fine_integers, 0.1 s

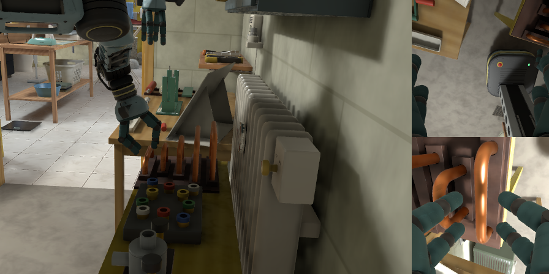R 461 68 779, 35 -11 -93, -89 26 -37, 34, tips 19 -25 131, 19 25 131, -19 25 131, -19 -25 131. L 513 289 1038, 0 0 -100, 0 -100 0, 112, tips 19 66 131, 19 -66 131, -19 -66 131, -19 66 131. Base. Camera 312 -932 1119, 29 91 -30, 96 -28 6
46130,6759,77873,-17272,23105,-4466,3365,1858,-2456,13129,1857,2529,13118,-1857,2529,13118,-1857,-2531,13117,51272,28901,103762,31400,3,-34,11170,1857,6610,13104,1857,-6607,13104,-1857,-6608,13104,-1857,6614,13101,0,0,0

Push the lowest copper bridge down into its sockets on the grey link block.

46499,6729,76806,-17265,23097,-4454,1935,1858,-1656,12929,1857,1329,12818,-1857,1329,12818,-1857,-1331,12817,51280,28893,103760,31408,3,-49,11170,1857,6610,13104,1857,-6608,13104,-1857,-6608,13104,-1857,6614,13101,-2,2,0
